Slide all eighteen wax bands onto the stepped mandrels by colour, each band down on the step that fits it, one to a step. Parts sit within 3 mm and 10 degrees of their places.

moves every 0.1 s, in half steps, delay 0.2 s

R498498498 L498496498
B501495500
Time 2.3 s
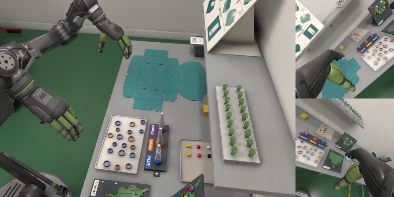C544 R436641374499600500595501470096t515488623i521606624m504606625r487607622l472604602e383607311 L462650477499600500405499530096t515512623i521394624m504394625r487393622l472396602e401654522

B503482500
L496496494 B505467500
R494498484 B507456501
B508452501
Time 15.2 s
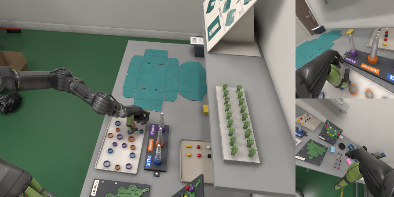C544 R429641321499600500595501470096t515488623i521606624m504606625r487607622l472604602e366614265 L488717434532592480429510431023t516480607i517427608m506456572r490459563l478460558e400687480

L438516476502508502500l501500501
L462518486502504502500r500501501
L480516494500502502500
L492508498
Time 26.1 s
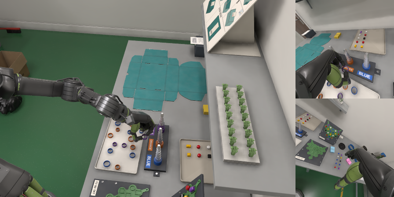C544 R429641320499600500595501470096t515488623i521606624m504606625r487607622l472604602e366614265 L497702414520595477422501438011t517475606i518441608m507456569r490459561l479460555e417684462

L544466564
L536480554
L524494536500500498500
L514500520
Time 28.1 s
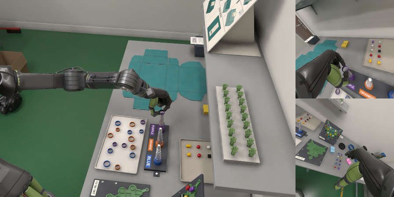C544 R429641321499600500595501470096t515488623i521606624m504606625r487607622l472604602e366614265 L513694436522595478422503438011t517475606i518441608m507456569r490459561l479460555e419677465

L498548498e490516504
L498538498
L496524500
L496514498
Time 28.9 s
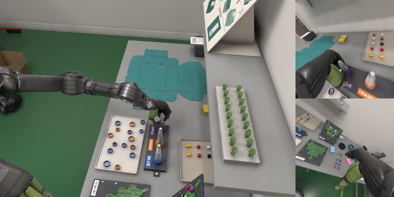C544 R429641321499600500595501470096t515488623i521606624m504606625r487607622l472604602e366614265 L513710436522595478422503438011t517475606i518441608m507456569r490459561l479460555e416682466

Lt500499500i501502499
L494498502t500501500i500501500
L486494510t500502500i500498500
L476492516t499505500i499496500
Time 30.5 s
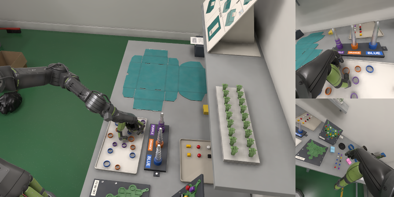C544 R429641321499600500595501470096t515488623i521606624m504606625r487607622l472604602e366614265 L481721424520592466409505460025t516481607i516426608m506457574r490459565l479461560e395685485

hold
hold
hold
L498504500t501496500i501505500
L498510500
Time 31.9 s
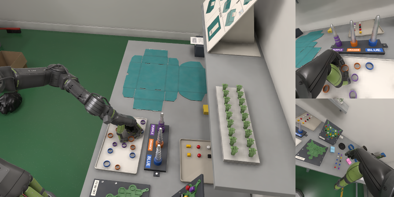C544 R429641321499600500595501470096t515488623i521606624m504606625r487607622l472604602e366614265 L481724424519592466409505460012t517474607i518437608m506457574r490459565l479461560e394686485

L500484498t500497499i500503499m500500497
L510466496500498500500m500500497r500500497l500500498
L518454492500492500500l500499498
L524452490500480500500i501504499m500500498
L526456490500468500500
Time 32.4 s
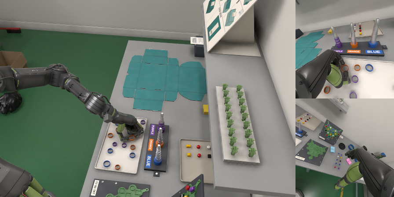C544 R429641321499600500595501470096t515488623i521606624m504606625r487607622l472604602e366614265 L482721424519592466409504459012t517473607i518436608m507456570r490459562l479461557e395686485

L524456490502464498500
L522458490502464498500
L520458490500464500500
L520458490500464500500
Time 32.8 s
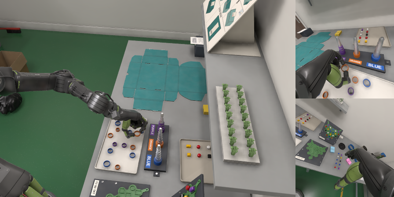C544 R429641321499600500595501470096t515488623i521606624m504606625r487607622l472604602e366614265 L488712422526592471419505442012t517473607i518436608m507456569r490459561l478460555e404689476

L522458490502464500500e548488442
L522458488502464500500
L524460488502464498500
L524462488500464498500
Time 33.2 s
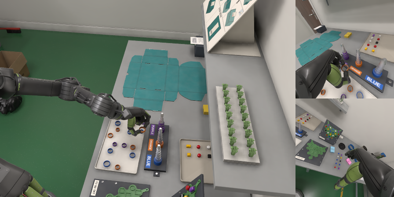C544 R429641321499600500595501470096t515488623i521606624m504606625r487607622l472604602e366614265 L494703421533592480438505422012t517473607i518436608m507457569r490459561l478460555e414688463

L526464488500464500500
L532468488502464500500
L538478486502470500500
L538486484500476498500
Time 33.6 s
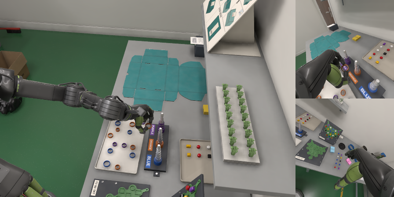C544 R429641320499600500595501470096t515488623i521606624m504606625r487607622l472604602e366614265 L500695418537592490462506408012t517473607i518436608m507457569r490459561l478460555e423684449

L530494488500484498500
L520500494
L510502498
hold
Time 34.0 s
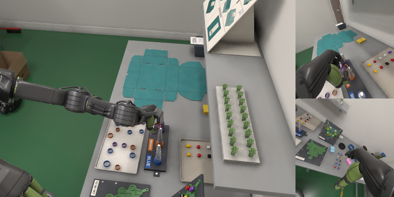C544 R429641320499600500595501470096t515488623i521606624m504606625r487607622l472604602e366614265 L508692416539592498480507402012t517473607i518436608m507457569r490459561l478460555e429678437

L500498500
hold
hold
hold
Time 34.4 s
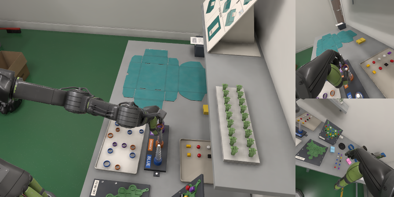C544 R429641320499600500595501470096t515488623i521606624m504606625r487607622l472604602e366614265 L510692415539592499480507402012t517473607i518436608m507457569r490459561l478460555e429677435

L500506502502500500500
L500516502506500500500
L500532502506500498500
L498544500506500498500
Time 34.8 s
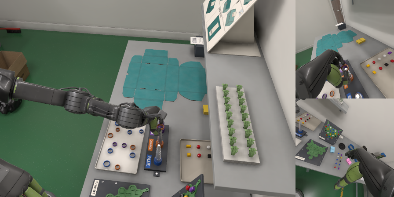C544 R429641320499600500595501470096t515488623i521606624m504606625r487607622l472604602e366614265 L510694416539592500480508402012t517473607i518436608m507457569r490459561l478460555e429677435

L498554500e492518502
L498558500
L498556502
L496552500
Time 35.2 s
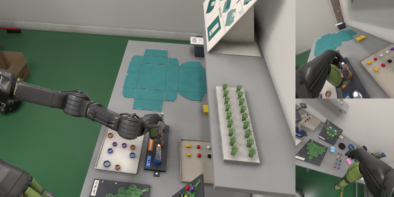C544 R429641320499600500595501470096t515488623i521606624m504606625r487607622l472604602e366614265 L510704416540592503480512403012t517473607i518436608m507457569r490459561l478460555e427681435

L498538500
L498526500
L498514498
L498508498
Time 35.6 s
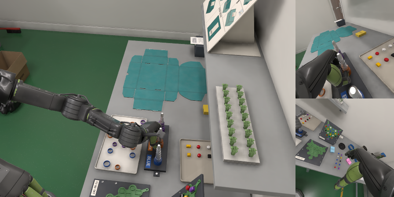C544 R429641320499600500595501470096t515488623i521606624m504606625r487607622l472604602e366614265 L510715416540592503480512403012t517473607i518436609m507457569r490459561l478460555e425686435

hold
L496500500
hold
hold
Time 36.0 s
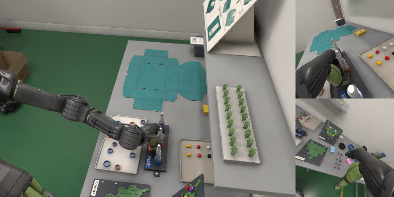C544 R429641320499600500595501470096t515488623i521606624m504606625r487607622l472604602e366614265 L510717416540592503480512403012t518473606i518436609m507457569r490459561l478460555e425687435

Lt499499500i500504498
L494498500t500499500i500501499
L484498504t500501500i500499500
L470498510t500504501i500497500
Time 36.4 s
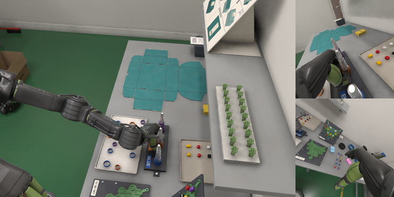C544 R429641320499600500595501470096t515488623i521606624m504606625r487607622l472604602e366614265 L510717416540592503480511403012t518473607i518436609m507457569r490459561l478460555e424687435

L454496526500506500500t499506500i499494500
L444494542500514500500t499506500i499491500m500500503r500500502l500500502
L446494554500522502500i499493499m500500504r500501503l500501502e460514596
L450496556500530504500m500500504r500501504l501501503e456502602
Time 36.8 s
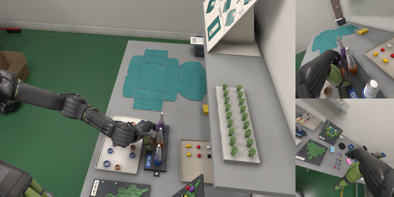C544 R429641320499600500595501470096t515488623i521606624m504606625r487607622l472604602e366614265 L503717420539592501477511403018t517477607i517431608m507457569r490459561l478460555e421690441

L454496556502534504500m500500503r500500502l500500502e452496600
L456498554502534504500r500500502l500500502e446488598
L456500554500534504500l500500501e442478596
L458502552500532502500e440468592
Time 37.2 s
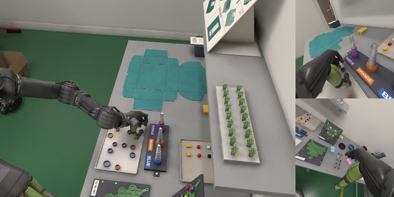C544 R429641321499600500595501470096t515488623i521606624m504606625r487607622l472604602e366614265 L492717432537593493455511411024t517480607i517426608m507457573r490460565l479461559e411692463

L462510546500526502500
L468514536500520502500
L478516522500512502500
L488514508
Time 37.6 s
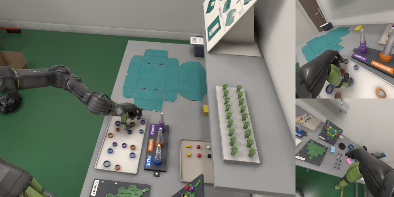C544 R429641321499600500595501470096t515488623i521606624m504606625r487607622l472604602e366614265 L483719442532594485437510423024t517480607i517426608m507457574r490460566l478461559e398686483

L496508502
L498502500
hold
hold
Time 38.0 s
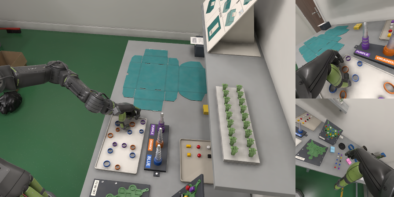C544 R429641321499600500595501470096t515488623i521606624m504606625r487607622l472604602e366614265 L481722444531594484434509425024t517480607i517426608m507457574r490460566l479461559e394683487

hold
hold
L498506498t500494500i500505500
L498512500
L496510500i500505500
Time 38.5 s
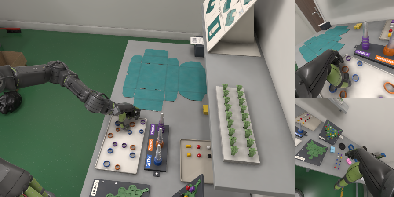C544 R429641321499600500595501470096t515488623i521606624m504606625r487607622l472604602e366614265 L481722444531594484434510425024t517480607i517426608m507457574r490460566l479461559e394683487

Li501505500
Li501505500
L498498500t501499499i501505500
Lt501498499i501505500
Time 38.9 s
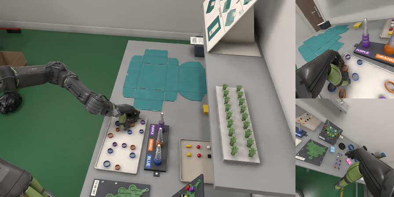C544 R429641321499600500595501470096t515488623i521606624m504606625r487607622l472604602e366614265 L481724445531594484434509425014t517474607i517433608m507457574r490460566l479461559e394684487

Lt500497500i500505500
Lt499500500i499500500
Lt500498499i500501499m500500499r500500499l500500499
L498492498m500500497r500500498l501499498
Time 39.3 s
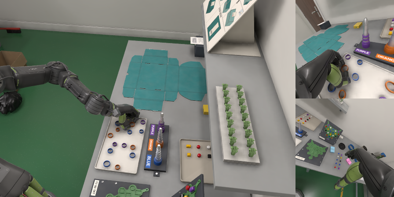C544 R429641321499600500595501470096t515488623i521606624m504606625r487607622l472604602e366614265 L481724445531594484434509425011t517473607i518437608m507457574r490460566l479461559e394684487

L500484498t501497499i501503499r500500497l501500497
L504470494m500500497
L508454488500498500500m500500497r500499498l500500498
L520438476500492500500t499499499r500499498
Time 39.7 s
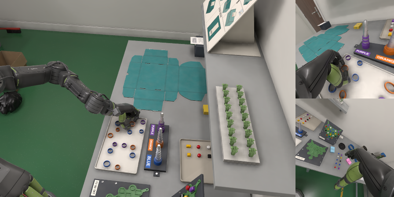C544 R429641321499600500595501470096t515488623i521606624m504606625r487607622l472604602e366614265 L481722445531594485434509425010t518472606i518436608m507457571r490460563l479461557e394684487

L532430464500484500500
L542432454500480500500
L548434448500478500500e578498416
L552440444500478500500
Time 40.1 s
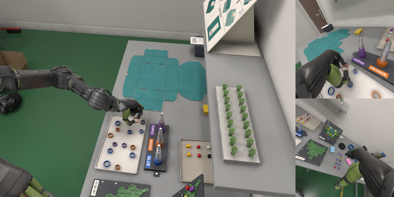C544 R429641321499600500595501470096t515488623i521606624m504606625r487607622l472604602e366614265 L487709439532594487440509420010t517472606i518436608m507457569r490459561l479461556e402685480

L552444444500478498500
L552452442502478498500
L552456444502480500500
L544468452500486500500
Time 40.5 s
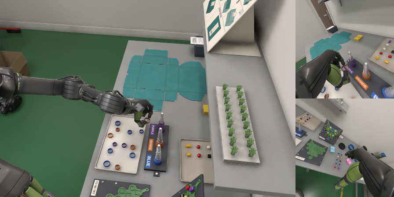C544 R429641321499600500595501470096t515488623i521606624m504606625r487607622l472604602e366614265 L499697427534594493455510411010t517472606i518436608m507457569r490459561l479461555e418683461

L534482462500492498500
L522496476500496498500
L514502486
L506502494
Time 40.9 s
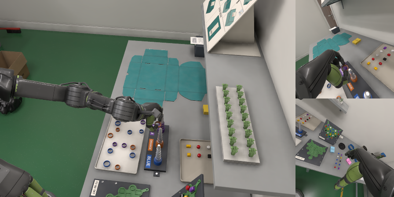C544 R429641320499600500595501470096t515488623i521606624m504606625r487607622l472604602e366614265 L509692417534594497463510408010t517472606i518436608m507457569r490459561l479461555e428677443

L500502498
hold
hold
hold
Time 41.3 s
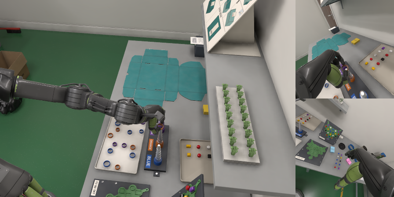C544 R429641320499600500595501470096t515488623i521606624m504606625r487607622l472604602e366614265 L510692416535594497463510407010t517472606i518436608m507457569r490459561l479461555e428677440

hold
hold
L498498502
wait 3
L500504500
L502512500
L500526500
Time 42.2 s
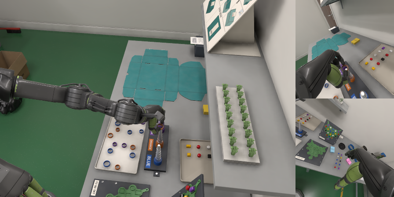C544 R429641320499600500595501470096t515488623i521606624m504606625r487607622l472604602e366614265 L510693416535594496463510407010t517472606i518436608m507457569r490459561l479461555e428677441

L498536500
L498546500e492516504
L498552498
L496548500
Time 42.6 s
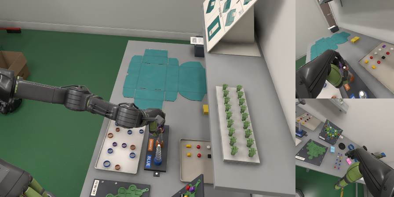C544 R429641320499600500595501470096t515488623i521606624m504606625r487607622l472604602e366614265 L511698416535594497463510407010t517472606i518436608m507457569r490459561l479461555e427679440

L496540500
L498528500
L498518500
L498512500
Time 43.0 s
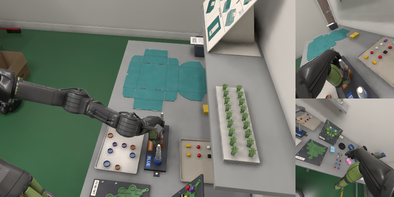C544 R429641320499600500595501470096t515488623i521606624m504606625r487607622l472604602e366614265 L510709416535594496463510407010t517472606i518436608m507457569r490459561l479461555e425684441

L498508500
hold
hold
hold
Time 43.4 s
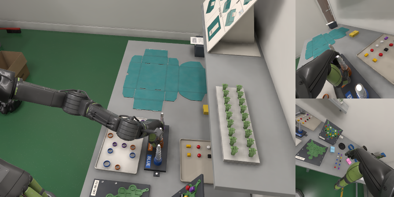C544 R429641320499600500595501470096t515488623i521606624m504606625r487607622l472604602e366614265 L510713416535594496463510407011t517472607i518436608m507457569r490459561l479461555e424685441

L498498502t500499500i500502499
L494498502t500499500i500501500
L482498506t500502500i500498500
L468500512t499505500i500495500
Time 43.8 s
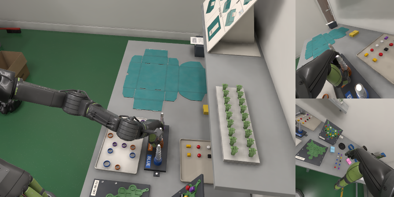C544 R429641320499600500595501470096t515488623i521606624m504606625r487607622l472604602e366614265 L511713416535594496463510407011t517472607i518436608m507457569r490459561l479461555e424685441

L444502520t499508501i499490500m500500501r500500501l500500501
L422504524498498500500t499505500i499492500m500500503r500500502l500500502e468524558
L410506524496496502500i499496499m500500504
L404508524494494506500m500500504r500500502l500500502
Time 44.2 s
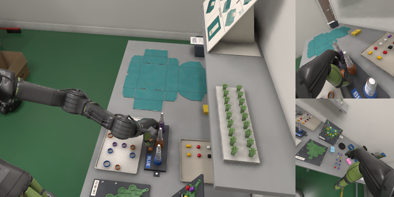C544 R429641320499600500595501470096t515488623i521606624m504606625r487607622l472604602e366614265 L503714418535594496463510407018t517477607i518431608m507457569r491459561l479461556e421688447

L404510522494494506500r500500502l500500502e462516554
L406510518494494504500e480466578
L406514518494494506500r500500502e494426590
L406514522494492508500m500500501e492426578
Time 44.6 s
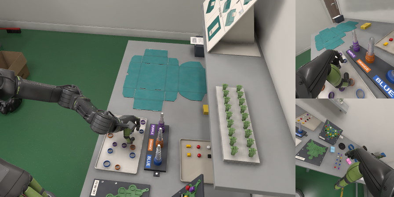C544 R429641320499600500595501470096t515488623i521606624m504606625r487607622l472604602e366614265 L483716424533594494467506406022t516479607i517427607m507457573r491459564l478461558e412693460

L418514520494494506500e486450554
L438514514496496504500e486470536
L462512508e490486520
L478510504
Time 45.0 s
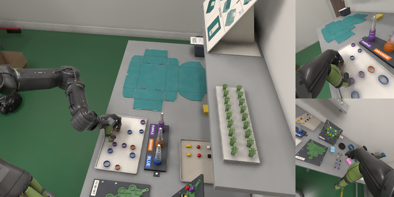C544 R429641321499600500595501470096t515488623i521606624m504606625r487607622l472604602e366614265 L464719428530595492471501404022t516479607i517427607m507457574r491459566l478461559e410680476

L490506502500500502500
L496502498
hold
hold
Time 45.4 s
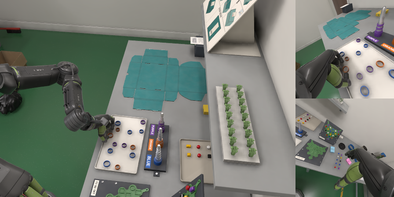C544 R429641321499600500595501470096t515488623i521606624m504606625r487607622l472604602e366614265 L458722429529595491472500404022t516479607i517427607m507457574r491459566l478461559e408678479

hold
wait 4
L498504498t501495500i500505501
L498512498
L498510500
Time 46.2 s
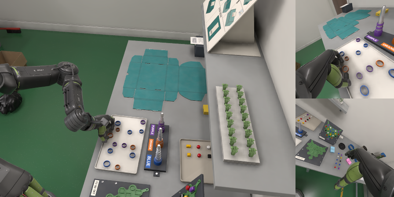C544 R429641321499600500595501470096t515488623i521606624m504606625r487607622l472604602e366614265 L458722429529595491472499404022t516479607i517428607m507457574r491459566l478461559e408679479

L498504500t500498500i501506500
Li501506500
Lt500498500i501506500
Lt500497500i500506500
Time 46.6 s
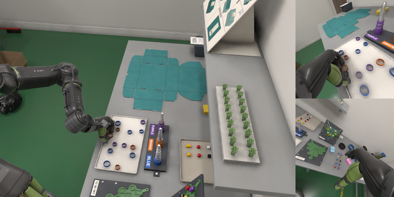C544 R429641321499600500595501470096t515488623i521606624m504606625r487607622l472604602e366614265 L458724429529595491472499404013t517474607i517434608m507457574r491459566l478461559e408679478

Lt500500499i500501499
Lt500499499i500502498m500500498r499500499l501500499
Lm500500497r499500497l501500498
L500492500t500497499i500503499m500500497
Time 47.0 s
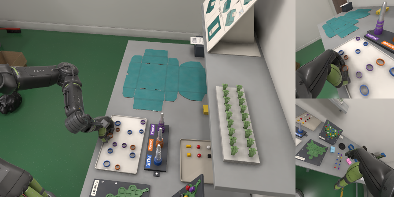C544 R429641321499600500595501470096t515488623i521606624m504606625r487607622l472604602e366614265 L458724429529595491472499404011t517473607i518438608m507457574r491459566l478461559e408679478

L504484498m500500497r500500497l500500498
L520468494m500500497r500499497l500500498
L540456490
L562446484e538474470
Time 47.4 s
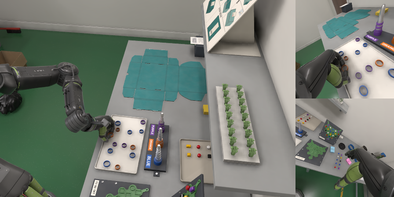C544 R429641321499600500595501470096t515488623i521606624m504606625r487607622l472604602e366614265 L459722429529595491472500404010t517472606i518438608m507457570r490460563l479460557e408679478

L576440478502500500500e548466460
L582436476e548470452
L582436478502500498500e544472450
L582436480502500498500
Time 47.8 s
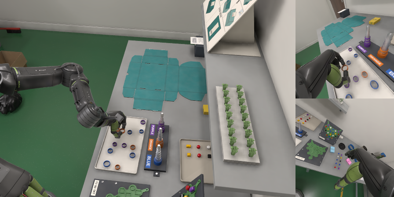C544 R429641321499600500595501470096t515488623i521606624m504606625r487607622l472604602e366614265 L474711425528596492472500404009t517472606i518438608m507457569r490459561l479460555e416674472

L582436478504500498500
L584438478
L582446478
L574462480502502496500
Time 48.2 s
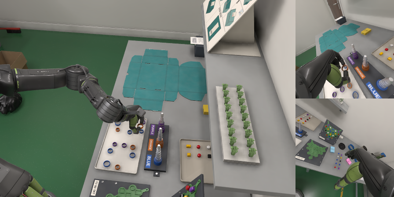C544 R429641321499600500595501470096t515488623i521606624m504606625r487607622l472604602e366614265 L493697420529596494472502404009t517472606i518438608m507457569r490459561l479460555e425668460

L560482484
L538500490502500498500
L518510494
L506508498
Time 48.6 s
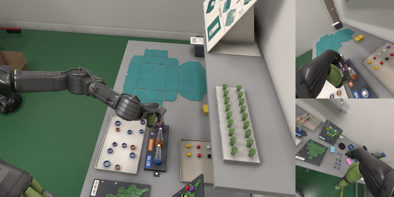C544 R429641320499600500595501470096t515488623i521606624m504606625r487607622l472604602e366614265 L508691416530595495471504404009t517472606i518438608m507457569r490459561l479460555e431662447

L502504500
hold
hold
hold
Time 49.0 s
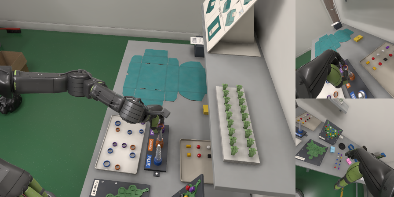C544 R429641321499600500595501470096t515488623i521606624m504606625r487607622l472604602e366614265 L510692416530595495471504404009t517472606i518438608m507457569r490459561l479460555e432662444

L498508500
L498518500
L498532500e498510500
L498544500e496514502
L498550500
